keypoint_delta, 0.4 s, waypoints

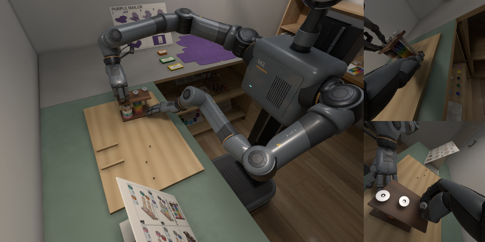R -224 521 658, 0 100 2, 35 2 -94, 15, tips 16 31 123, 25 62 125, 6 63 124, -13 41 63. L -33 655 660, -5 100 2, 94 6 -34, 28, tips 58 -103 74, 33 -143 96, 6 -153 101, -22 -144 97. Base. Camera 660, 4 71 70, 100 -5 0

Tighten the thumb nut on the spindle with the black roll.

R496502500520501485482500512t504529487i499484494m500485493r500501496 L495510500500498501528504490t501500500i500499500m498519518r500500500 B500500500
